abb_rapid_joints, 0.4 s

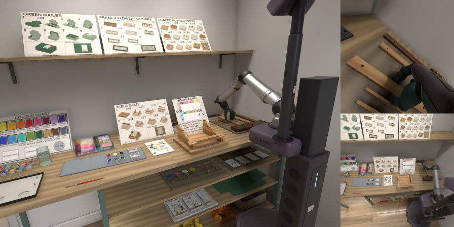R joints 3 64 0 63 -45 60 112, 674 -146 24, 0 0 -100, 1 -100 0, 35, tips 15 23 124, 24 72 125, 6 73 125, -10 40 66, -22 40 59. Torso joints 690. Base. Camera -626 992 580, 88 -38 -27, -40 -91 -4
MoveAbsJ [3.2,63.8,0.2,62.6,-44.6,59.7,111.6], vmax, fine, tool0;
g_MoveTo 34.6;
Set_thumb [14.8,22.6,123.9];
Set_index [23.7,71.8,125.4];
Set_middle [6.3,72.6,125.0];
Set_ring [-9.9,39.8,66.2];
Set_little [-21.6,39.6,59.1];
Set_torso [689.5];
Set_base [0.0,0.0,0.0];

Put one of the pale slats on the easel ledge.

g_MoveTo 25.7;
Set_thumb [14.8,23.9,124.5];
Set_index [23.7,64.8,125.4];
Set_middle [6.3,65.4,125.0];
Set_little [-21.5,39.7,58.9];
Set_base [0.0,0.1,0.0];
